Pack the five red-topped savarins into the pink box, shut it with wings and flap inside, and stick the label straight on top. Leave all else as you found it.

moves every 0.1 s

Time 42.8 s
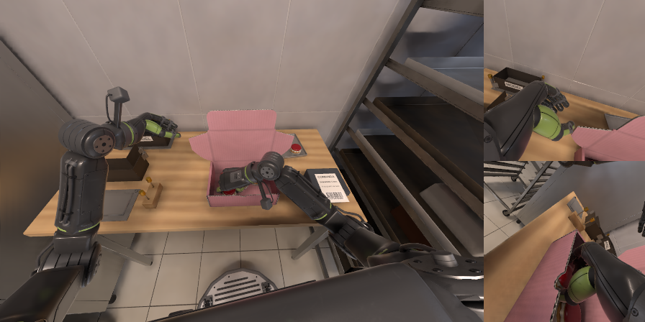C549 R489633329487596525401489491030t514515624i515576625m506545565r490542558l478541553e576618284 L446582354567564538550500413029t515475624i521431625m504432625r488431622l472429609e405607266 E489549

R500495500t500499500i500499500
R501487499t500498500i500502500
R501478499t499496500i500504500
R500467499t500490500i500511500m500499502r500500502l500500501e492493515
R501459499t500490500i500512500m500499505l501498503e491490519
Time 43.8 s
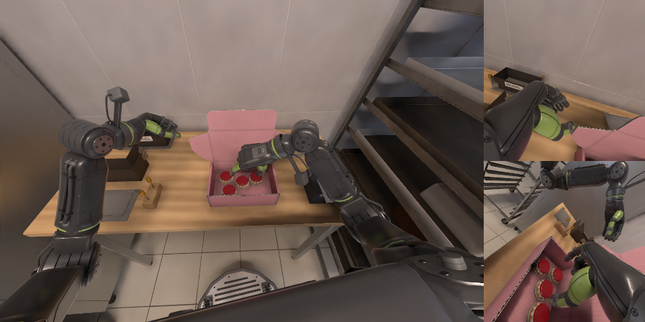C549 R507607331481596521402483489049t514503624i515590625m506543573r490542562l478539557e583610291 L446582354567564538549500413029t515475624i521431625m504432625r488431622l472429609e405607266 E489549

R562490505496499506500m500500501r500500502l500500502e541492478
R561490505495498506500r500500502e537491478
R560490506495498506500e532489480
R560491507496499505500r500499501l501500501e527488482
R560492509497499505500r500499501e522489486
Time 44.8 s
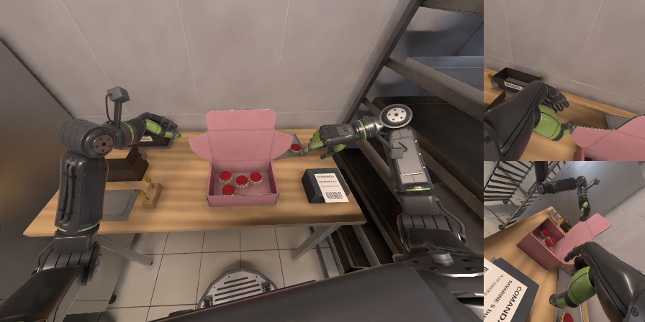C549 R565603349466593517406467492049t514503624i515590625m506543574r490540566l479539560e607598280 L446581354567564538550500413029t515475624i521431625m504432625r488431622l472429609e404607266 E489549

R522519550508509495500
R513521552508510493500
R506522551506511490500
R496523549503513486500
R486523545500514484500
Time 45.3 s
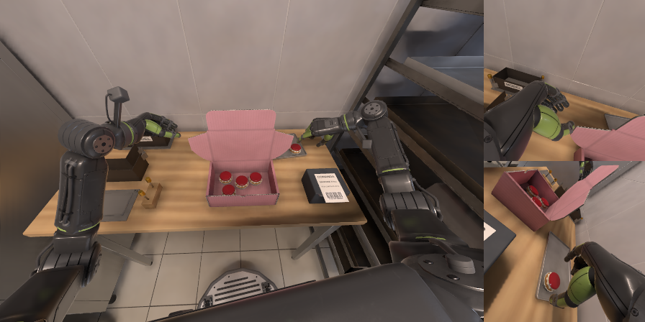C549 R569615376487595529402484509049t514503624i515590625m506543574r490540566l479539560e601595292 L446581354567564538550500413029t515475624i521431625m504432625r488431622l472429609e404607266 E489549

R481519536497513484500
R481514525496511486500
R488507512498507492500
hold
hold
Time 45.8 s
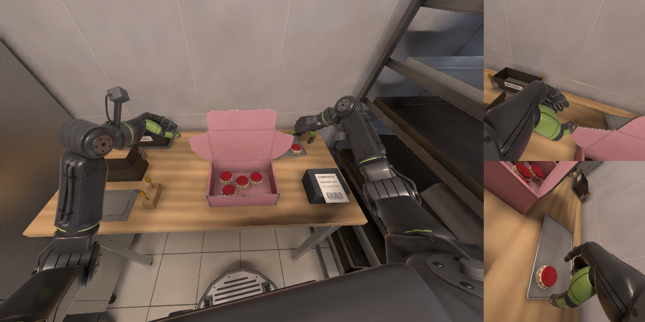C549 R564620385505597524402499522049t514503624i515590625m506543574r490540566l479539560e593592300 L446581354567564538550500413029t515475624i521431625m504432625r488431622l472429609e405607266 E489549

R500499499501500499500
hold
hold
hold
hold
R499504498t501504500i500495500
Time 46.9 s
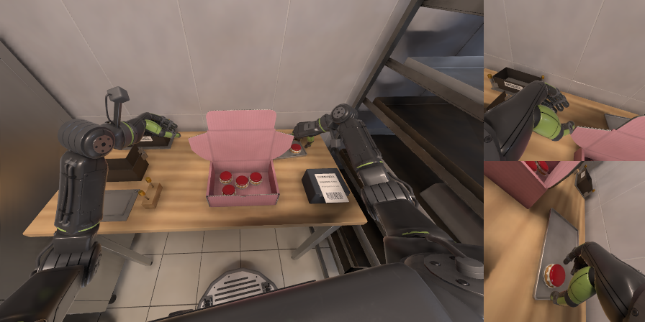C549 R564628385506597525402500521039t515509624i515582625m506543574r490540566l479539560e592595298 L446581354567564538549500413029t515475624i521431625m504432625r488431622l472429609e404607266 E489549

R500514499t500504500i500495500
R500509499t500504500i500495500
R499504499i500495500
Rt500504500i500495500
Rt500500499i500499500
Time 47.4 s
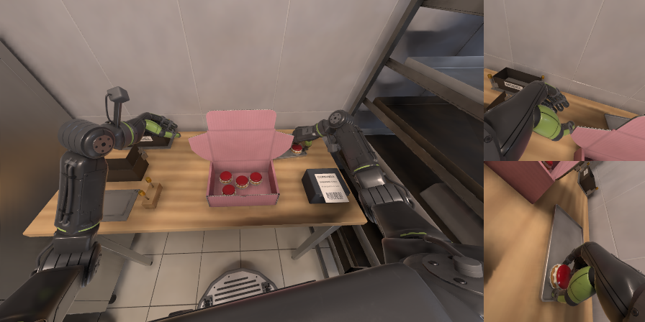C549 R564633385506597525402500521032t515513624i515576626m506543574r490540566l479539560e592597298 L446581354567564538549500413029t515475624i521431625m504432625r488431622l472429609e404607266 E489549

Rt500505500i500496500m500500499r500500499l500500499
Rt501506500i501494499m500500497r500500497l500500497
Rt501508500i501493499
Ri501493499m500500497r500500497
Ri500493499m500500497r500500497l500500498
R500497498m500500497l501501498
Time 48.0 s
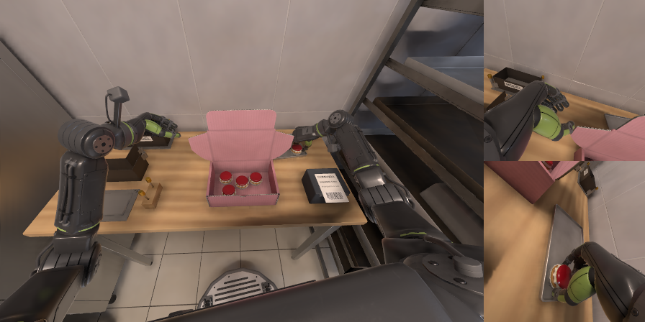C549 R564633385506597525402500521030t515514624i515575625m506543570r490540562l479540556e592597298 L446581354567564538550500413029t515475624i521431625m504432625r488431622l472429609e404607266 E489549

R500489498m500500497r500500497l501501498
R500477499m500500497r500501498l500501498
R501463498499499501500
R503455495497498502500
R508455483494493507500t500507499m500501499r499501499l500500499
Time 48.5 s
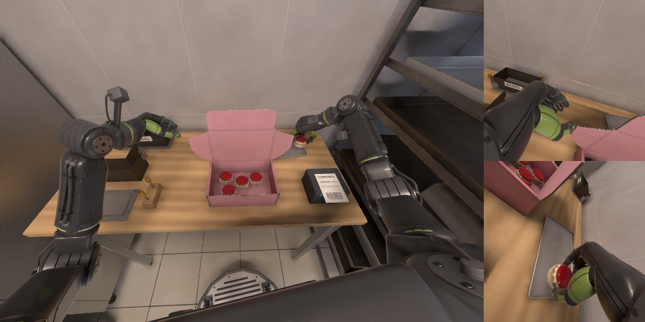C549 R565617383502597522402498519030t515514625i515575625m506544566r490541559l478541554e594592300 L446581354567564538549500413029t515475624i521431625m504432625r488431622l472429609e404607266 E489549

R510460468491487511500
R507468455493484513500
R500474446497483513500
R495479441500484513500e524509470
R489481441501485512500e524508468
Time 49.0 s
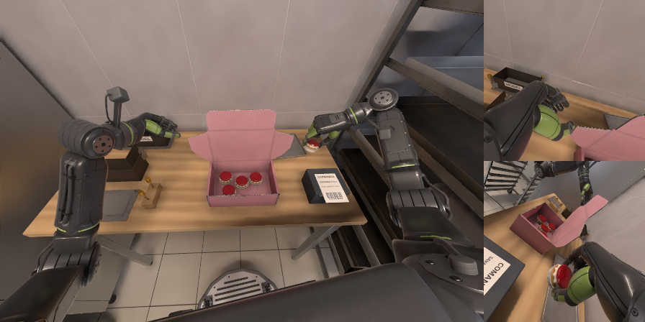C549 R565602358475596514403476492031t515514624i515575625m506544565r490541558l478541553e603592292 L446581354567564538549500413029t515475624i521431625m504432625r488431622l472429609e404607266 E489549

R481485444501486509500e516510471
R472490448501489506500
R462495456502494501500
R453501465502498497500
R448506474503502494500
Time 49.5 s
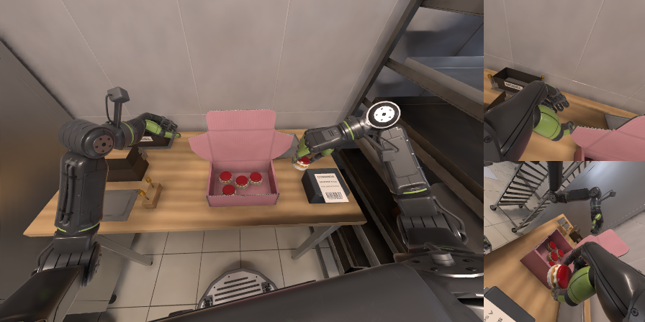C549 R547599336471595515405475479030t515514624i515575625m506544565r490541558l478541553e607598280 L446582354567564538549500413029t515475624i521431625m504432625r488431622l472429609e404607266 E489549

R446510482503505492500t499507499i501493499
R445512487504507491500
R445512489504508490500e476510519
R446514490504509490500e469511522
R450518492504508490500e467512520
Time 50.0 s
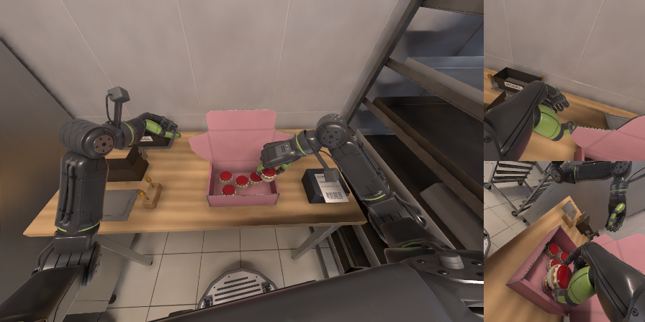C549 R519607331493597523400495492030t514514624i515575625m506544565r490541558l478541553e597603287 L446582354567564538550500413029t515475624i521431625m504432625r488431622l472429609e405607266 E489549

R465527494503505493500
R480535496502503497500
R492539497
R499538499
R501533499
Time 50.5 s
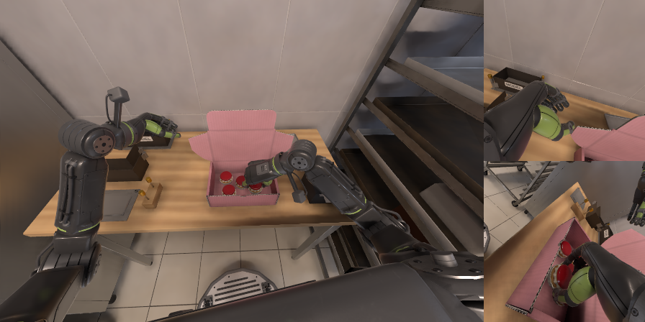C549 R512626330499597525400500496030t514514624i515575625m506544565r490541558l478541553e592610284 L446581354567564538549500413029t515475624i521431625m504432625r488431622l472429609e405607266 E489549

R500526499
R500517500
R500510499
R500505499
hold
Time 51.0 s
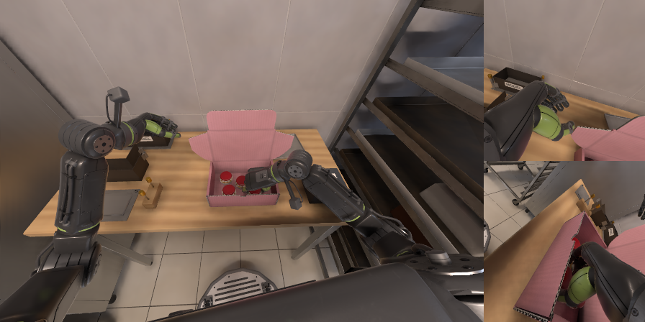C549 R512633330499597526400500495030t514514624i515575625m506544565r490541558l478541553e593612279 L446582354567564538550500413029t515475624i521431625m504432625r488431622l472429609e405607266 E489549

hold
R500498499t500503500i500497500
R500495499t501500500i501500500 L501500499
R500487499t500498500i500502500 L502500499
R500477499t500496500i500504500 L502500499
R500466499t500493500i500509500m500500502r500500502l500500502e495493516 L502500499
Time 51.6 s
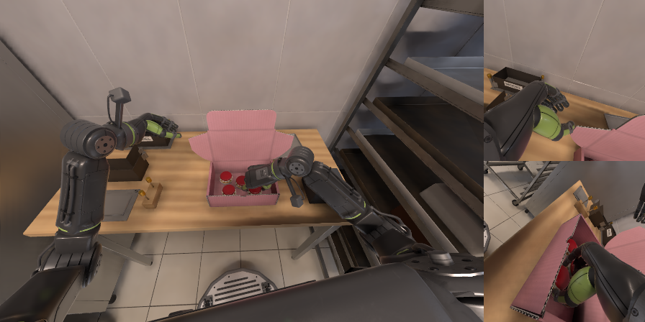C549 R512628330499597526400500496034t514512624i515577625m506544565r490541558l478541553e592611282 L446582354567564538549500413029t515475624i521431625m504432625r488431622l472429609e405607266 E489549

R501458499500501500500t500496500i500508500m500499505l500499504e494491520 L502501499
R506456499498505503500t501499500i500505500m500500506e498489517 L502501499
R513458500495510506500m500500505r500500502l501499503e505490509
R521466500492516511500m500500504r500500502l501499503e513495494 L502500498
R527475501490520514500 L502500498
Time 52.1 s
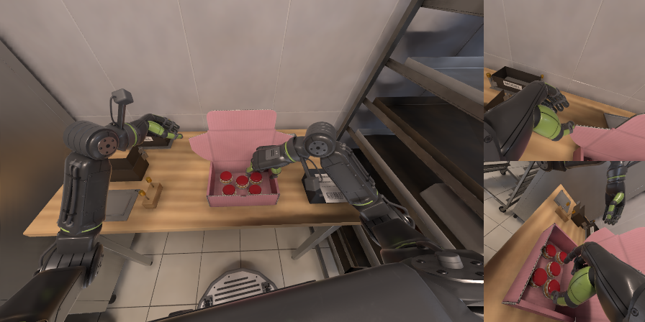C549 R517607330493598520401490510040t515509624i515585625m506544572r490541562l478539558e594606286 L447583354567564538549500413029t515475624i521431625m504432625r488431622l472429609e406608266 E489549

R529481501489522515500r500500502 L503501498
R530482501489523516500m500500501r500500502
R529483501490523516500r500500502e513506470 L501501499
R529483501490523515500r500500502e508508472 L501501499
R528483501489523515500 L502501499
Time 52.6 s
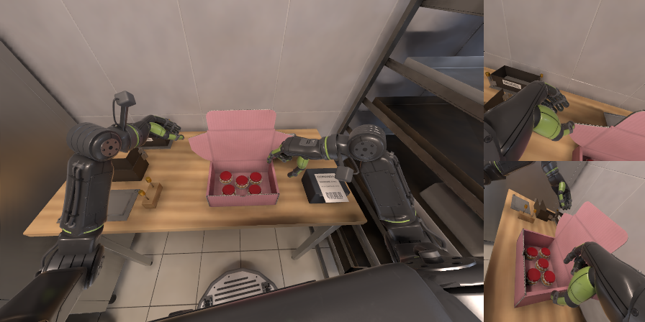C549 R532597330470595509421470553040t515509624i515585625m506544574r490541565l479539559e602608271 L448584354567564538550500413029t515475624i521431625m504432625r488431622l472429609e406608266 E489549

R528483502489523515500r500499501 L502500499
R527484503489523515500r500499501 L501500499
R525485503489523515500 L501501499
R523486505489524515500 L501501499
R521487508490524514500e492508492 L501501499
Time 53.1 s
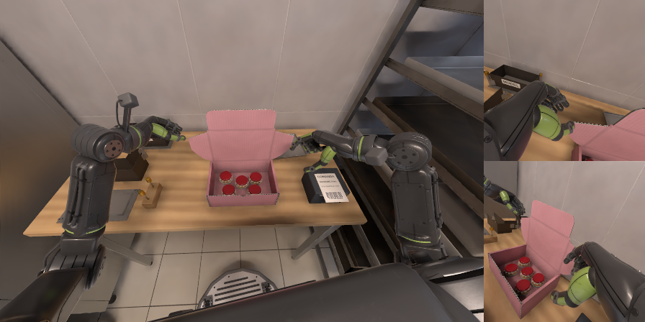C549 R546589333447584509462467586040t515509624i515585625m506544574r490540566l479539559e602612261 L449584354567564538549500413029t515475624i521431625m504432625r488431622l472429609e406609266 E489549

R518489511490524514500 L501500499
R514491514489524514500 L501500499
R509493519489524514500 L501501499
R504495524490524513500 L501501499
R499499530490525513500 L501500499
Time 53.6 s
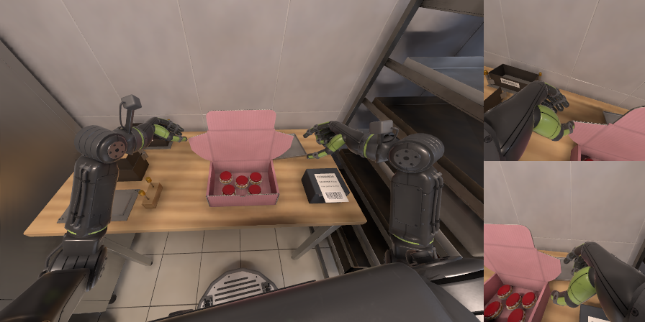C549 R552585343433571521512482598040t515509624i515585625m506544574r490540566l479539559e598615263 L450586355567564538549500413029t515475624i521431625m504432625r488431622l472429609e407609265 E489549

R494501534489524512500 L501500498
R493502530491520510500e481503528 L501500498
R494501522494516507500e482503521 L501500499
R497500511497509504500
R499498502499503501500
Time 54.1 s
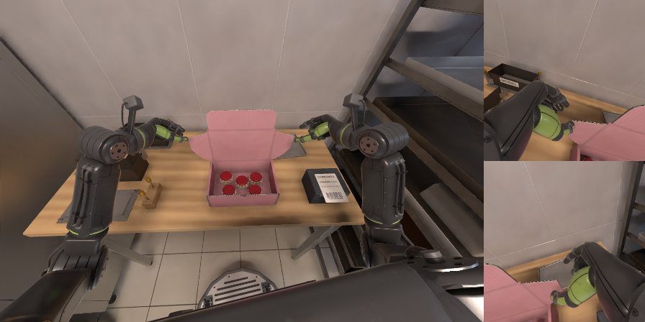C549 R550586357431564534544500590040t515509624i515585625m506544574r490540566l479539559e590616274 L451586354567564538550500413029t515475624i521431625m504432625r488431622l472429609e408610265 E489549

hold
hold
R499499499 L499500499
R497499502 L497500500 B499500498
R495499506500499500500 L494499501500499500500 B496501495
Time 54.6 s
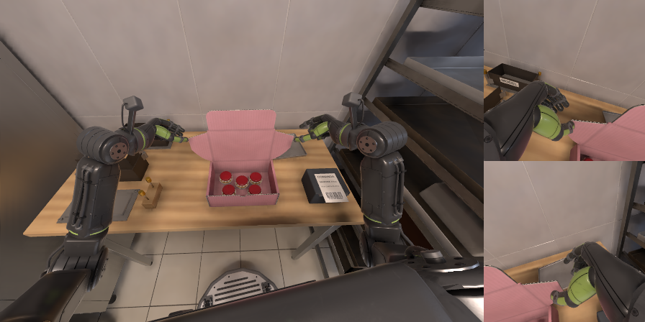C549 R550586357432564534545500589040t515509624i515585625m506544574r490540566l479539559e590616275 L450586354567564538549500413029t515475624i521431625m504432625r488431622l472429609e407610265 E489549

R492499509500498500500 L492498502500498500500 B493502491
R489498511500497500500 L490498502500498500500 B491503488
R487498513500497500500 L487499503501497500500 B489504485
R485498517501497500500 L485499505501496500500 B487504482
R483498519501496500500 L484499505500496500500 B486505481
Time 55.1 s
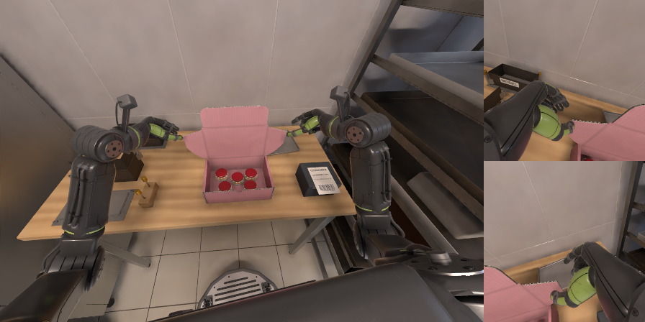C549 R544586364430564531540500592040t515509624i515585625m506544574r490540566l479539559e587614281 L445586357565564541554500416029t515475624i521431625m504432625r488431622l472429609e406609264 E489549

R482499519500496500500 L483499505500496500500 B486505480
R482499519500497500500 L483499505500496500500 B486505480
R482499518500497500500 L484499505500496500500 B487504481
R484499516500497500500 L486499504500497500500 B488504483
R487499514501497500500 L487499503500497500500 B489503485
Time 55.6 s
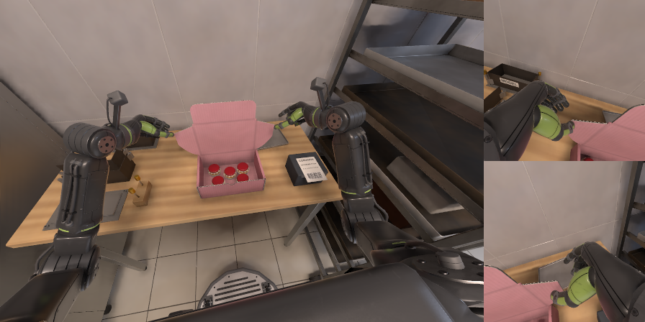C549 R534586375428565525533500594040t515509624i515585625m506544574r490540566l479539559e582611290 L436586360562564545559500419029t515475624i521431625m504432625r488431622l472429609e404608265 E489549

R489499511501498500500 L490499502500497500500 B491503488
R492498507500499501500 L493499501 B493502491
R495498504500499501500 L496499501500499500500 B496501494
R498499502 L498499500
hold
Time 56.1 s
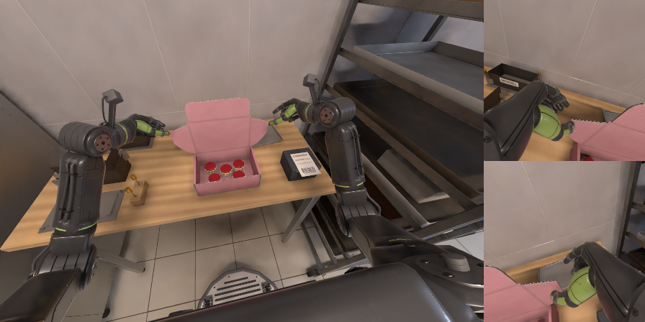C549 R530586379427564524531500595040t515509624i515585625m506544574r490540566l479539559e579610294 L433586362561564547562500421029t515475624i521431625m504432625r488431622l472429609e404607265 E489549

hold
hold
hold
R497501498t500505500i500495500 L502501499t500495500i500504500m500504500r500505500l500505500
R494504498 L505504500
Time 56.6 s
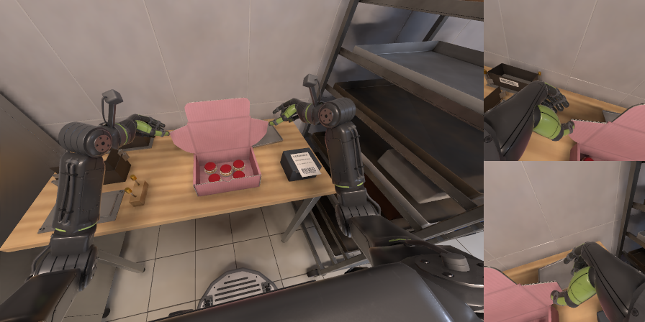C549 R530586379427564524531500595039t515510624i515584625m506544574r490540566l479539559e579610293 L433586361560564547562500421027t515474624i521432625m504432625r488432622l472430609e404607264 E489549

R491506498i500495500 L509507501t500495500i500504500m500504500r500505500l500505500
R489507497t500504500i500495500 L511507502t500496500i500504500m500504500r500505500l500505500
R488508497i500495500 L512508501t500496500i500504500m500504500r500505500l500505500
R488508496t500504500i500495500 L512508501t500496500i500504500m500504500r500505500l500505500
R491506497t500504500i500495500 L510506500t500496500i500505500m500504500r500505500l500505500
